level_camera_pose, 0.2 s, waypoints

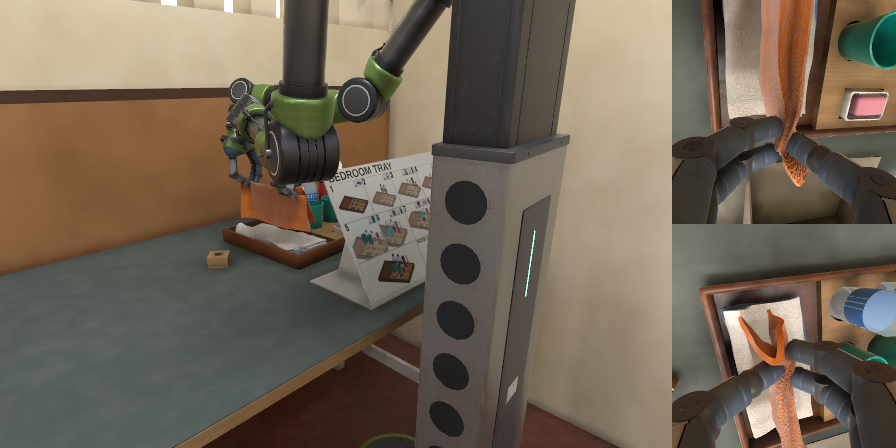R -246 270 1225, 18 96 20, 64 -27 72, 1, tips 0 -8 142, 12 10 145, -12 10 145. L -111 269 1104, 18 96 20, 65 -27 72, 3, tips 0 10 143, 12 -9 144, -12 -10 145. Base. Camera 448, 0 31 95, 100 0 0
R438568556518596520564473572001t500500500i500500500m500500500 L472567526518596520565473572003t500500500i500500500m500500500 B500500500

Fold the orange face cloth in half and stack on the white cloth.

R445569565520595522563470571000t500514493i500485493m500486494 L479569534520595522563470571000t500483492i500511495m500514494
